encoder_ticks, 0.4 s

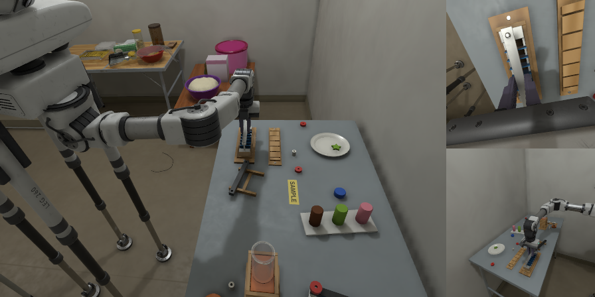R joints -3 96 -98 94 -84 82 -7, 597 407 84, 0 -1 -100, 98 21 -1, 15. Torso joints 623. Base. Camera 859 -423 736, -31 69 -65, 94 34 -9
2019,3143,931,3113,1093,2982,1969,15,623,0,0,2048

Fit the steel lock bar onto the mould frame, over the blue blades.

2014,3120,907,3111,1069,2959,1972,0,623,0,0,2048
